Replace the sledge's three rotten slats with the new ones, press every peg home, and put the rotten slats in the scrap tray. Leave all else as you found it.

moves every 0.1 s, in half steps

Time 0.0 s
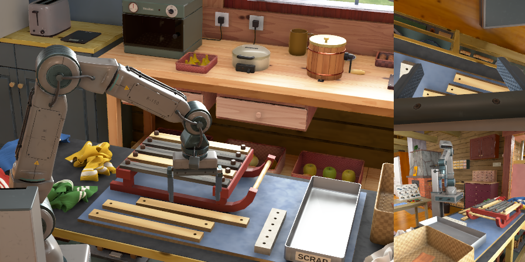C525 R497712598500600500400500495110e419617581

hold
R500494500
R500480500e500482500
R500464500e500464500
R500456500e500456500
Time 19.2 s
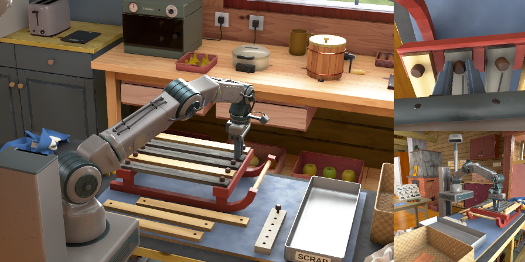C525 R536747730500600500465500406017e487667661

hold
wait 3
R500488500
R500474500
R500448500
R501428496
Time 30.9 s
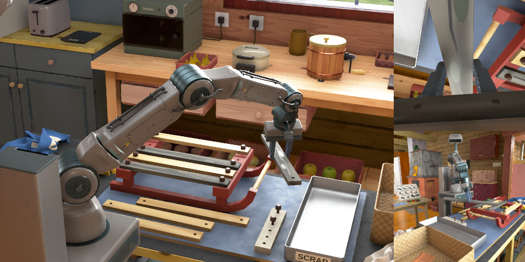C525 R567725686500597525400502493039e494644629

R572496440504534499500
R572506440504534499500
R570522440506534499500
R568540440506532501500
R560564450506528501500
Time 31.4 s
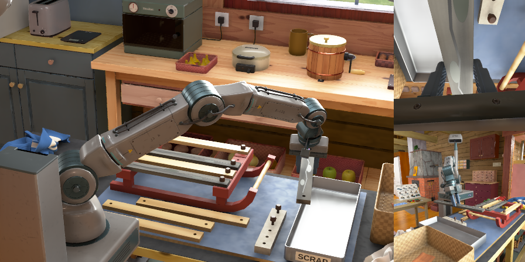C525 R586732670508596528403501524039e501653622

R550582460504522499500
R532592474502514500500
R517594485502510500500
R509580492
R502556498
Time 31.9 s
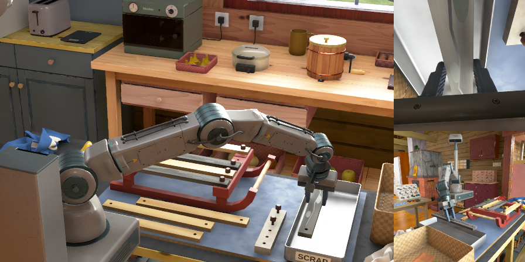C525 R593755664511595529406500534039e508669620

R500528500
hold
hold
hold
hold
R500516498
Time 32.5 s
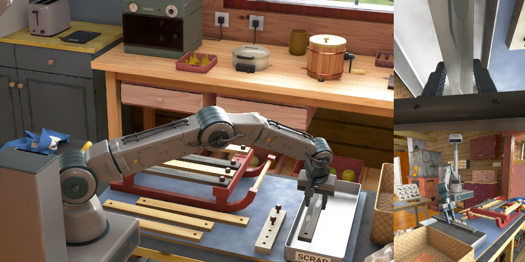C525 R593757665511595529406500534039e509671621

R500536498
R498554498
R498558500500502500500
R498548500
R500532500
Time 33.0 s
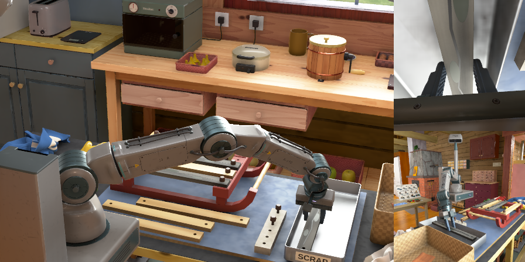C525 R593771664511595529406500535039e510678621

R500516500
hold
hold
R498500500500500500511
hold
hold
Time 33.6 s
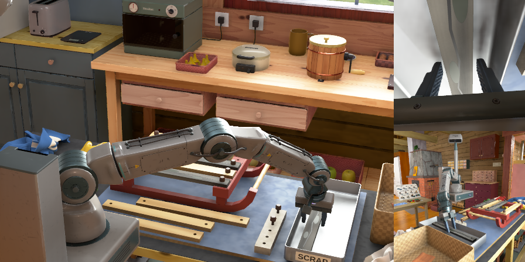C525 R593772664511595529406500535050e511679621

hold
R500494502
R498472502
R496444501500498500500
R487416498500494500500
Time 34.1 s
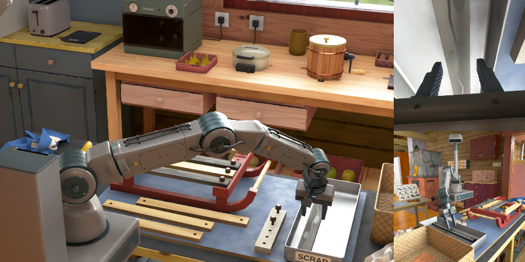C525 R592764665511595529406500534050e510675621

R475402499498492500500
R455402498496486501500
R435414500496478499500
R418434499494472499500
R404456498494468501500e455416476
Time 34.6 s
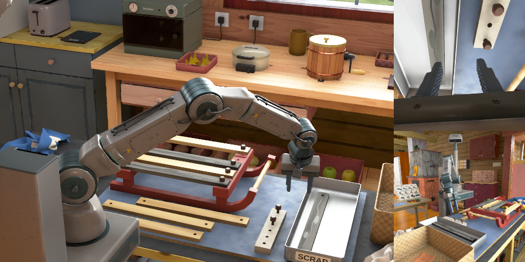C525 R576742664507596527401502516050e500650618

R398478499494466501500
R397494495494466501500
R396506497496464501500
R394512499496464501500
R394514499496466503500
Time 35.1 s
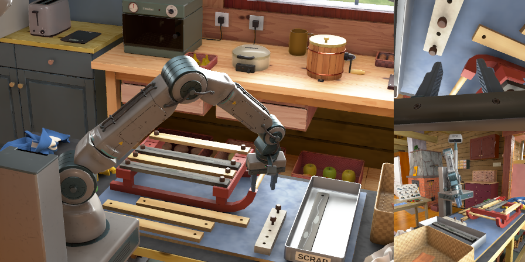C525 R547742663498597523402502483050e489633612

R396516497496466503500
R396516497496464503500
R396516499498464502500
R396516499498464502500
R396514497498466502500
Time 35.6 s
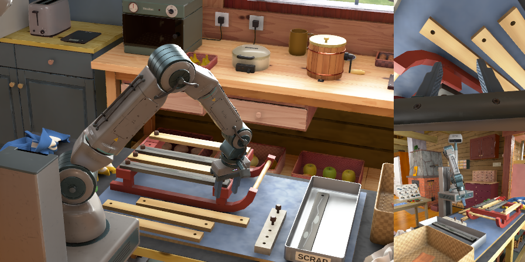C525 R519746663490598519413500451050e482626610

R396514497501466504500
R396514497501464504500
R396516499501464504500
R396516499503466504500
R396516499503466504500
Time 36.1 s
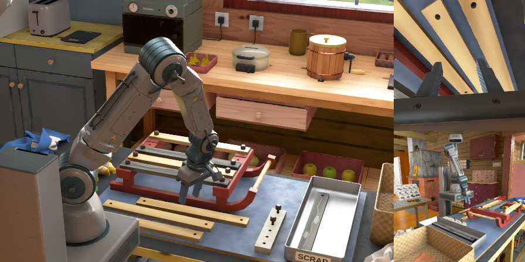C525 R490751662481597516433499426050e477621610

R396514497503466506500
R396514499503464506500
R398516499505466505500
R404530500505468505500
R416546497505472503500
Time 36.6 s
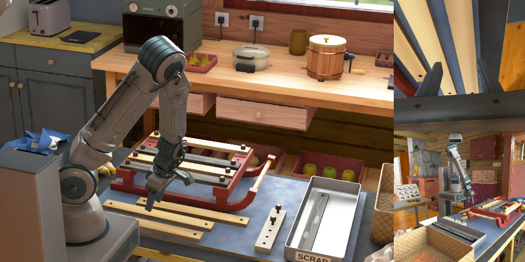C525 R463757661473596512460500408050e476621614

R447554498503482504500
R475548499
R494528499
R500510500
hold
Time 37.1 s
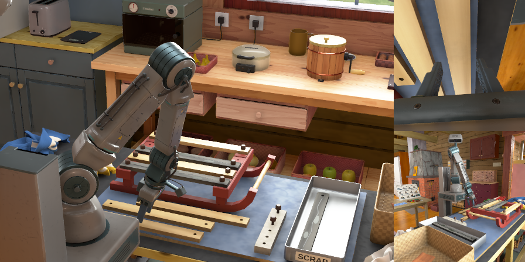C525 R458765661471595511465500406050e482628622

hold
hold
hold
R500518500
R500538500
R500540502
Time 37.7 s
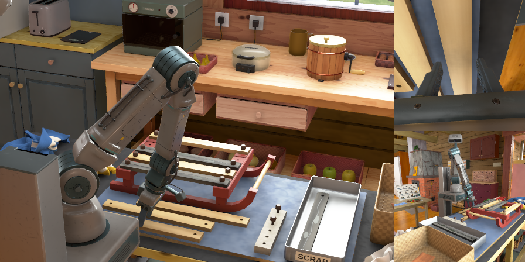C525 R458771661471595511465500407050e484631625

R500528500
R500514498
R500506500
hold
hold
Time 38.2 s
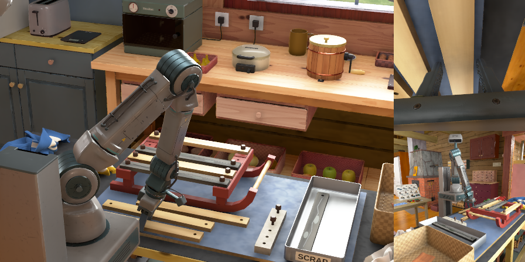C525 R458773661471595511465500406050e486635628

R500498500500500500460
R500498500500500500460
R500500500500500500461
hold
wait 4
R500488500
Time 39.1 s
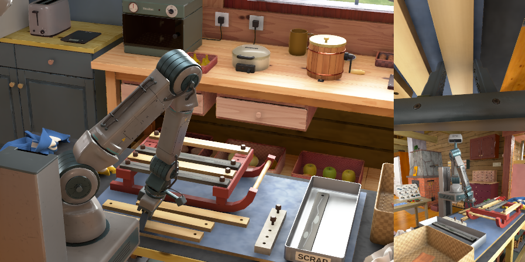C525 R458773661471595511465500406039e486635628

R500474500
R500454500
R503436504
R507418515
R513406528
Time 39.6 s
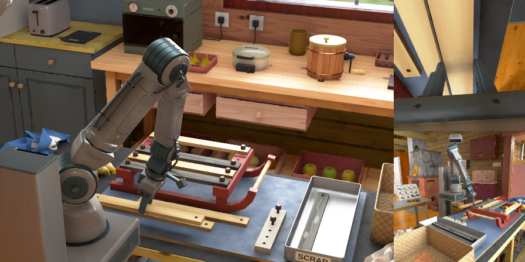C525 R459757664472595511465500406039e478624619

R523408547
R530418564
R535438581
R539456590
R543472598
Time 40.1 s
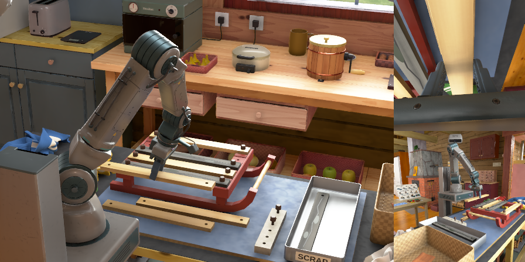C525 R468739684471595511465500406039e472619617

R547480599
R547486599
R545486599
R545486599502498498500
R545486599
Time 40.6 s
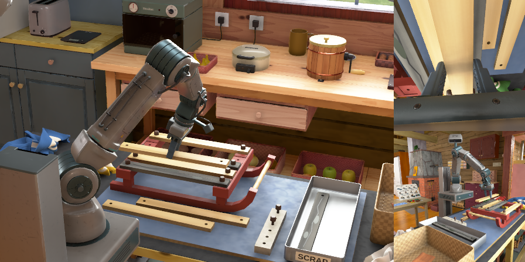C525 R480735711471595511466500406039e479629632

R547486599
R547488599
R547490599
R545496597
R541524586
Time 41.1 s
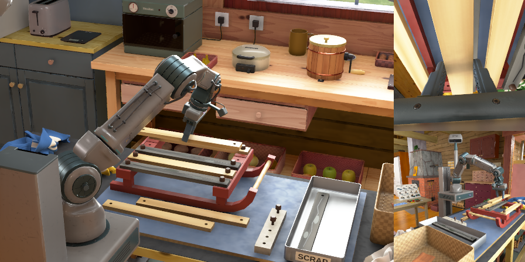C525 R492733737471595511466500406039e483646651

R532552571
R520560543
R511552516
R504528501
hold
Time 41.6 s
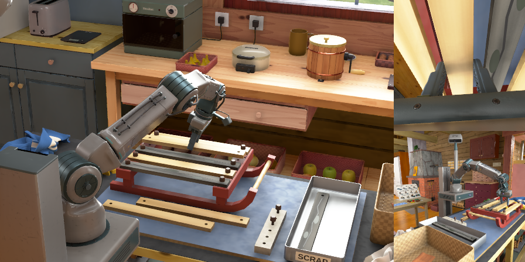C525 R496745745472595511466501406039e484661661

hold
hold
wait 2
R498510500
R498518500
R498520500
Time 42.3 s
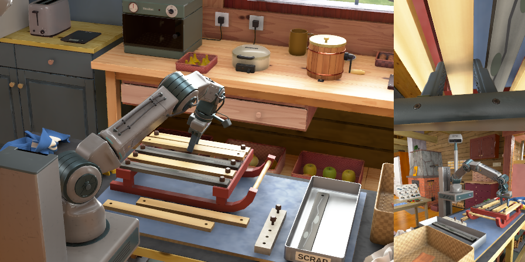C525 R496747745472595511466501406039e484661661

R498514500
R500508500
hold
R500502500498500500500
R500500500
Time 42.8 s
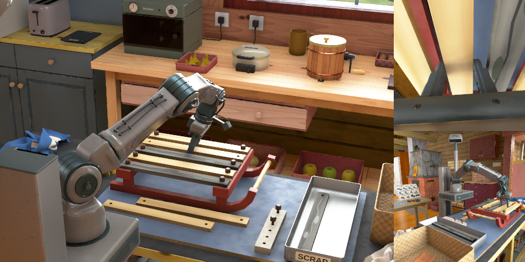C525 R496749745471595511465500406039e484663662

hold
R500500500500500500513
hold
hold
hold
R500496498
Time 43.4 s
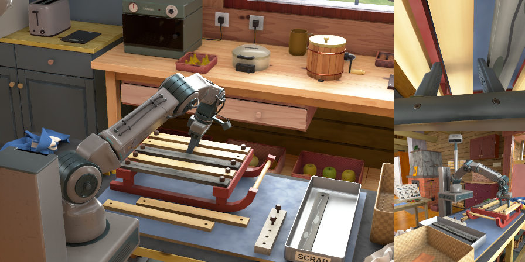C525 R496749745471595511465500406052e484663662

R505472495500500498500
R518450486499500496500
R546452461496500489500
R572470438493500483500
R586486427492500479500
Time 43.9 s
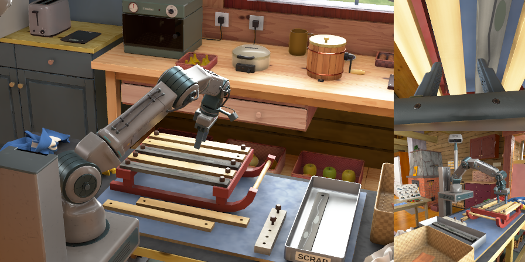C525 R505740738479597508465500406052e484655657

R590496424492500479484
R588500425492500479500
R584500427492500479500
R568500440493500483500
R550500460495500487500
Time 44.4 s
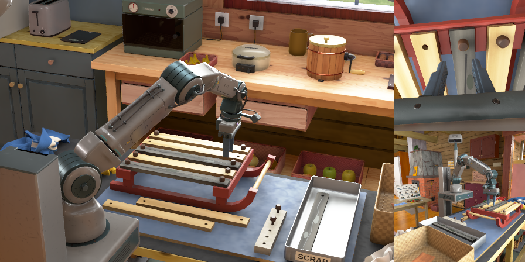C525 R528739719497600501465500406036e487649648

R525502479497500493500
hold
hold
hold
R500520500
